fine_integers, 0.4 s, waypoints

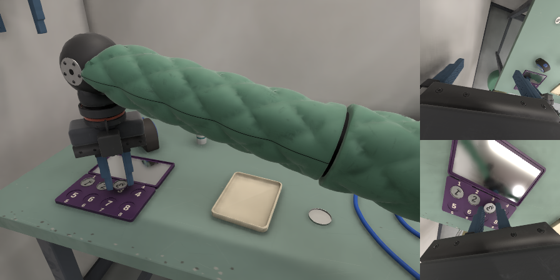R 584 57 830, 0 0 -100, 58 -81 0, 25. L 792 399 1060, 0 0 -100, 0 -100 0, 110. Camera 244 -208 1131, 84 23 -49, 25 -97 -1
58405,5669,82976,-29901,-9601,18,2519,79206,39891,105965,-31392,8,21,11000

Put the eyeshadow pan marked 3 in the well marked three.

58333,5651,82620,-29892,-9534,-11,2213,79182,39910,105973,-31400,7,2,11000
